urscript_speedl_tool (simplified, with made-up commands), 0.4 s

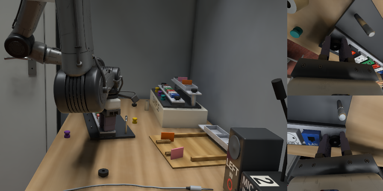R -111 315 929, 0 100 0, 54 0 -84, 25. L -204 314 1244, 0 100 0, 69 0 -72, 24. Camera 362, 1 21 98, 100 -6 0

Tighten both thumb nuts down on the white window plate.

right: speedl(in_tool([0.002, 0.002, 0.002, -0.01, 0.01, 1.43]), a=5)
right: rq_move(254)
left: speedl(in_tool([0.003, 0.001, 0.001, 0.00, 0.00, 1.45]), a=5)
left: rq_move(255)
